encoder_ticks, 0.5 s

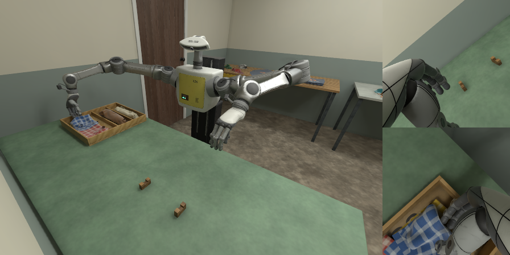R joints 77 80 -94 54 -60 71 -116, 660 -538 889, 0 67 -74, 23 -72 -65, 30, tips 15 28 134, 24 74 135, 7 73 135, -11 75 131. L joints 51 116 -54 134 67 -36 54, 543 442 1023, 20 -2 -98, -97 9 -20, 64, tips 12 -11 134, 25 -91 135, 7 -91 135, -12 -91 131. Torso joints 604. Base. Camera 1074 667 1410, -72 -49 -50, -58 81 3
2929,2956,980,2661,1361,2861,730,30,15,28,134,24,74,135,7,73,135,-11,75,131,2629,3363,1431,3572,2806,1641,2659,64,12,-11,134,25,-91,135,7,-91,135,-12,-91,131,604,0,0,2048

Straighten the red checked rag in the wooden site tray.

3012,2958,937,2698,1230,2891,842,30,14,28,134,24,74,135,6,75,135,-11,74,131,2629,3363,1431,3573,2806,1641,2660,64,12,-10,134,25,-91,135,7,-90,135,-12,-91,131,604,0,0,2048
